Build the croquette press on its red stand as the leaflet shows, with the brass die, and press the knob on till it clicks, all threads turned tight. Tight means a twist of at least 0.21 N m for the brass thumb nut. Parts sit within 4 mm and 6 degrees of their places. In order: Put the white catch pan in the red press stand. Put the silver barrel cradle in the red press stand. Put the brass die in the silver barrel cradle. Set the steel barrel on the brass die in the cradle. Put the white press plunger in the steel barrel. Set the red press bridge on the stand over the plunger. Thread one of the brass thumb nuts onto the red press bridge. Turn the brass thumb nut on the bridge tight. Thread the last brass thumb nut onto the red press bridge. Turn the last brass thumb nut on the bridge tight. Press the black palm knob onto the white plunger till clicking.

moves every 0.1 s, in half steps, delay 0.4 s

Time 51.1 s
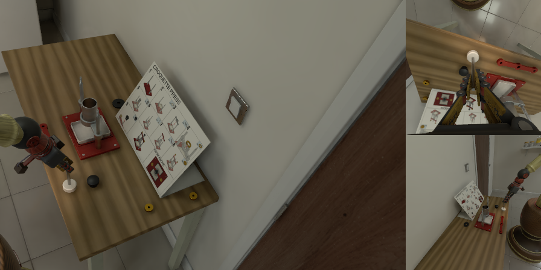C550 R439757411524593528424500565009e371627329

R504418556500492500500
R506416568500490500500
R506416570500490500500
R506416570502490499500
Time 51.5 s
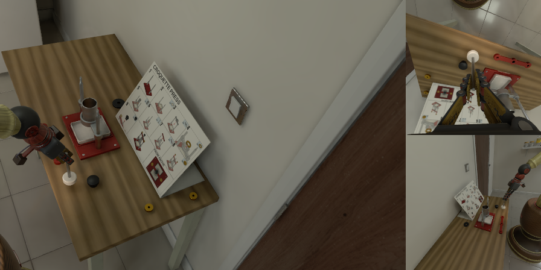C550 R440747414524593529423500564009e368627326

R504418568502492499500
R506418570502492499500
R507418571502492499500
R506426576503492501500
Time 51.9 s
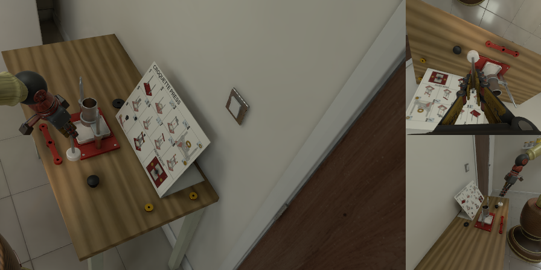C550 R441730429522593530419501558009e370625328

R506436582503492501500
R508452588502490499500
R507468590502490499500
R506486582502492499500
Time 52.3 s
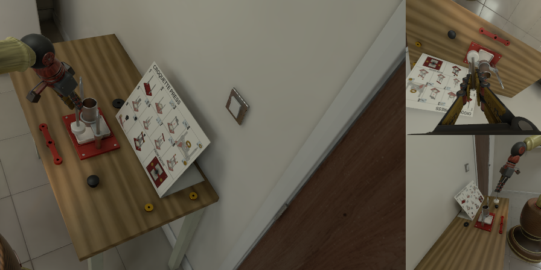C550 R442713445520593531415501553009e375623335

R506502570
R503516547502496499500
R501522529
R502520512
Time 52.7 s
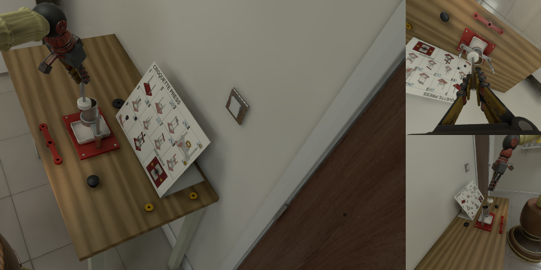C550 R444705464518593532412500548009e382624348

R501512502
R499506498
hold
hold
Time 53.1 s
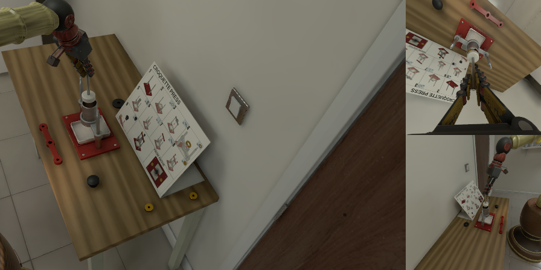C550 R445709474517593532411500546009e386626358

hold
R501504496
R500512494
R501516496
R501514496
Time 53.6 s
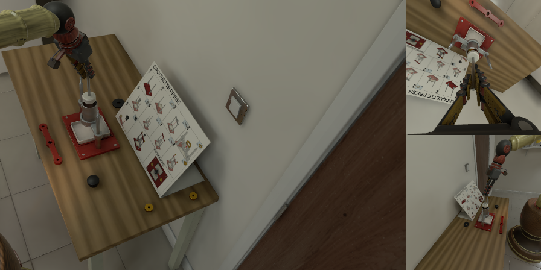C550 R445711474517593533411500546009e387626359

R499520496
R499526496
R499540496
R499556498498500501500
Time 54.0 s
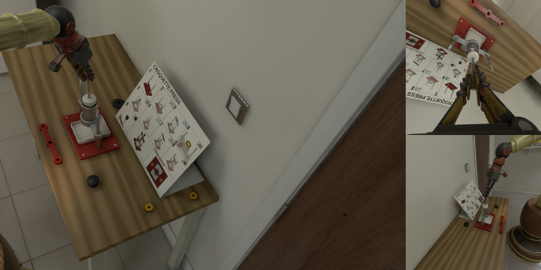C550 R445714474517593533411500546009e387627359

R499564498
R499562496
R498554494
R498546494
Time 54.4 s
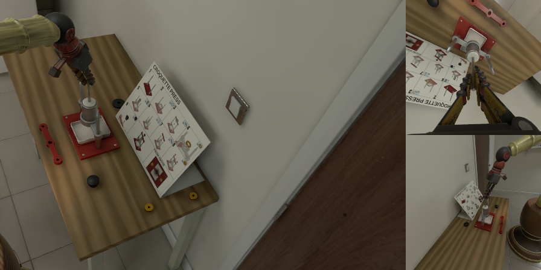C550 R445719474518592534411500546009e387627360

R498536494
R499530496
R499524496
R499520496
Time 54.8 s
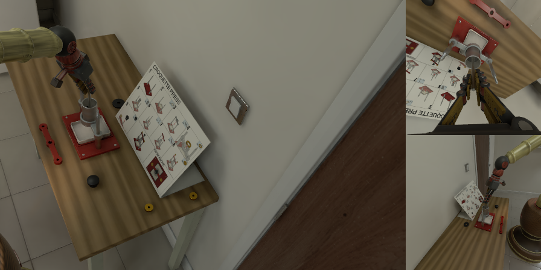C550 R445730474518593533411501546009e389629363

hold
hold
R501510496
R501504496
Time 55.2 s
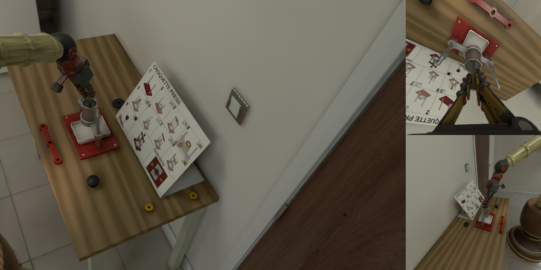C550 R445734474518593533411501546009e389630365

R499500496
R499498496498500501521
hold
R499498496500500500500
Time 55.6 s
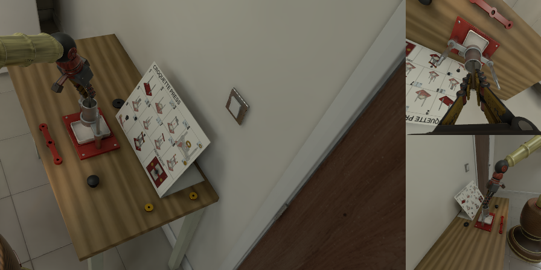C550 R445734474518593533411501546009e389630365

hold
hold
hold
hold
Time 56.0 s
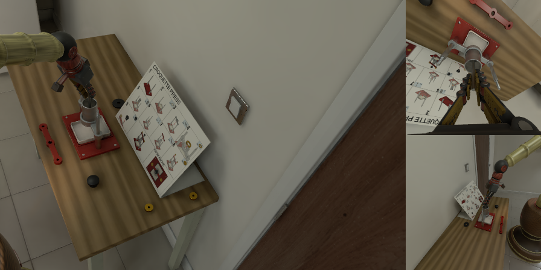C550 R445734474517593532411501546009e389630365

hold
R501492496
R498484494
R497472492
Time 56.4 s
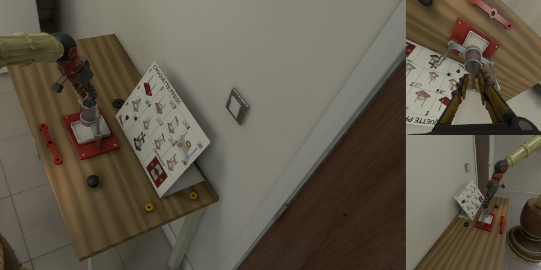C550 R445734474517593532411501546029e389630365

R491454486
R484446476498496501500
R466460461493486498500
R449488449489474497518
